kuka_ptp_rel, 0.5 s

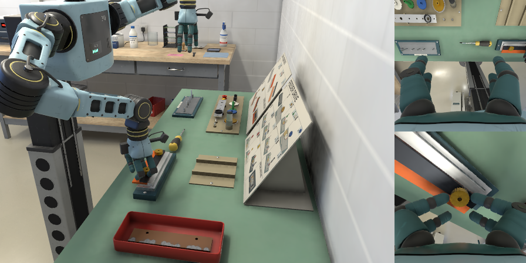R joints 58 70 -95 127 -121 70 -66, 325 -246 43, 0 0 -100, 62 -79 0, 31, tips 19 -24 109, 19 23 109, -19 23 109, -19 -23 109. L joints 114 58 -91 121 -69 100 -26, 381 199 355, 0 0 -100, 0 -100 0, 112, tips 19 66 131, 19 -66 131, -19 -66 131, -19 66 131. Torso joints 838. Base. Camera 638 -1050 577, -16 90 -41, 98 18 0

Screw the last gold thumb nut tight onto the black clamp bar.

R: PTP_REL {A1 7.19, A2 -2.27, A3 -5.33, A4 -3.66, A5 3.65, A6 -0.81, A7 -66.19}
L: PTP_REL {A1 0.17, A2 -0.07, A3 0.12, A4 -0.16, A5 0.21, A6 0.20, A7 -0.02}
SET_torso({t1 -1.8})
